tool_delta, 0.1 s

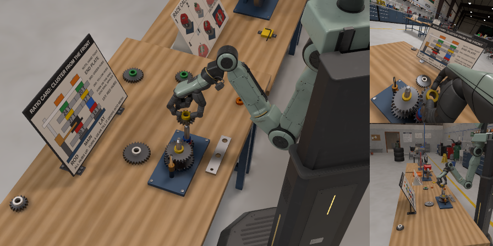R 3 1287 1179, -5 95 -30, -99 0 16, 16, tips 22 32 129, 24 79 131, 8 55 76, -13 51 68. Base. Camera 1464, 0 75 67, 100 0 0

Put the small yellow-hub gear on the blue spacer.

R502497504501501500485t501514494i503484493m500500500r500499500 B500500500
